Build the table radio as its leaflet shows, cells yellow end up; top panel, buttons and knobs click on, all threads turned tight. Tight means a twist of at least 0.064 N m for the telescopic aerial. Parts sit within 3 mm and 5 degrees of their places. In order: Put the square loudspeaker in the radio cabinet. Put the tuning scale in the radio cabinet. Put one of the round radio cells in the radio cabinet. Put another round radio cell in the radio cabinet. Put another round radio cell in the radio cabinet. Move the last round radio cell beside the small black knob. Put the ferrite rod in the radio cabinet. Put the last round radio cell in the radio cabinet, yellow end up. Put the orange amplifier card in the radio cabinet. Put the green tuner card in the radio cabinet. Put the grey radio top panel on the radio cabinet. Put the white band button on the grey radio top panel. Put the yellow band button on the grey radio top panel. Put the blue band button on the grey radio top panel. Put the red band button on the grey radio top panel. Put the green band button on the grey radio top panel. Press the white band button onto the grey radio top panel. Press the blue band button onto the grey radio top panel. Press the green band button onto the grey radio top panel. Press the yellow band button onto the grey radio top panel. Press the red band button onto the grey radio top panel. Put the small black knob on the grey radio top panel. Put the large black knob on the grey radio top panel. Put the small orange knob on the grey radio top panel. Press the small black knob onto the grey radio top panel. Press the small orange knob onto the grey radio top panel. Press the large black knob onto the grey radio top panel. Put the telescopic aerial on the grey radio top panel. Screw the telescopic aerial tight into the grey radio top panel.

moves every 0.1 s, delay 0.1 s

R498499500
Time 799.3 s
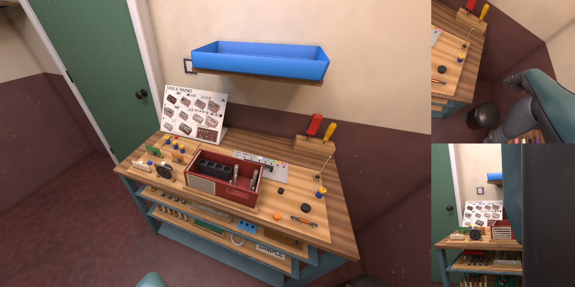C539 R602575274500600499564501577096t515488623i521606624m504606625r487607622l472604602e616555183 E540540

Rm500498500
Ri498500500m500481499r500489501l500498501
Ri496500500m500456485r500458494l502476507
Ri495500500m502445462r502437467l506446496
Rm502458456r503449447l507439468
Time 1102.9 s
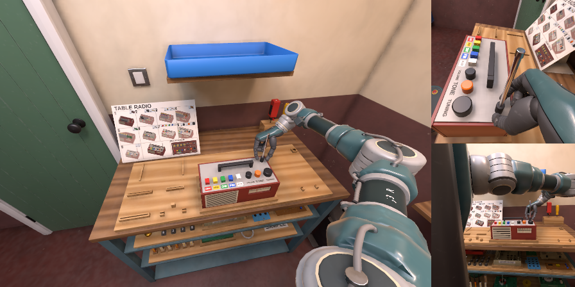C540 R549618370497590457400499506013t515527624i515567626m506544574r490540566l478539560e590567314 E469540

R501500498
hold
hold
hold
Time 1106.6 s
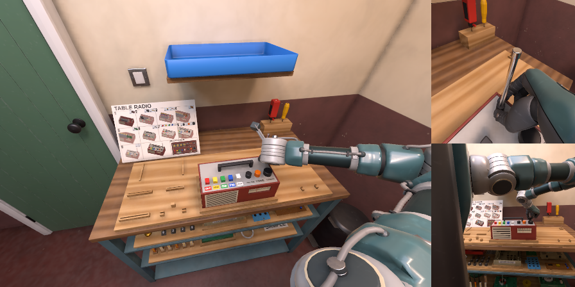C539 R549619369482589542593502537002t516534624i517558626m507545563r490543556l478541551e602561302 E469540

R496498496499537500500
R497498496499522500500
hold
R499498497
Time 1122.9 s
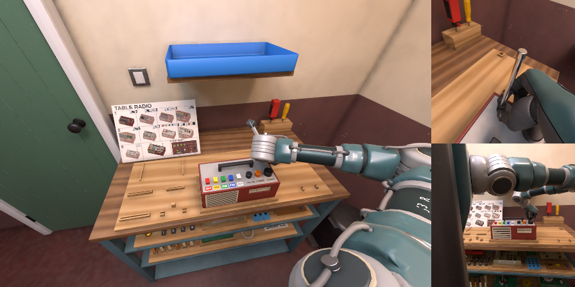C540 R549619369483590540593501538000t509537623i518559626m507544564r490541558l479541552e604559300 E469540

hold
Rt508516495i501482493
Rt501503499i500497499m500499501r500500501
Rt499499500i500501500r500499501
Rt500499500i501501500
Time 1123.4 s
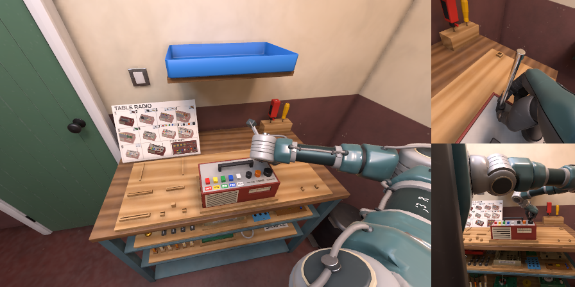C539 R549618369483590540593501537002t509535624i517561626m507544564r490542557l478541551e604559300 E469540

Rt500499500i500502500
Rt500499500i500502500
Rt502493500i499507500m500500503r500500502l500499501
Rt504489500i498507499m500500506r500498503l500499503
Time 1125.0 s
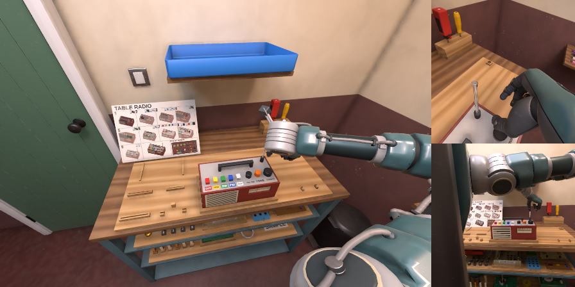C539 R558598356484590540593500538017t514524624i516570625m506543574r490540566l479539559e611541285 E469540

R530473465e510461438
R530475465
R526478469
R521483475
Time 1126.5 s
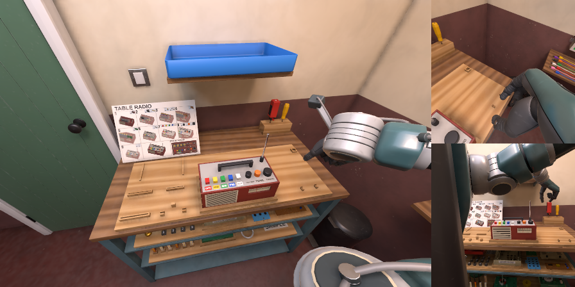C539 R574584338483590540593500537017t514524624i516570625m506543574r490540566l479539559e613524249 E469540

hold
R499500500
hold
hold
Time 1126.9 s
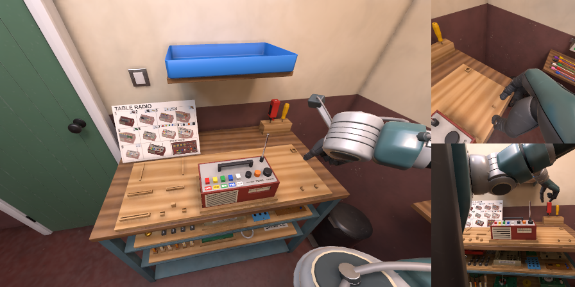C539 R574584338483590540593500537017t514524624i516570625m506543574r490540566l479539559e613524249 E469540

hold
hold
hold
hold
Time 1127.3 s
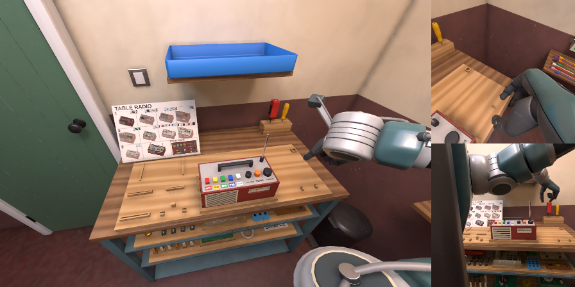C539 R574584338483590540593500537017t514524624i516570625m506543574r490540566l479539559e613524249 E469540

done
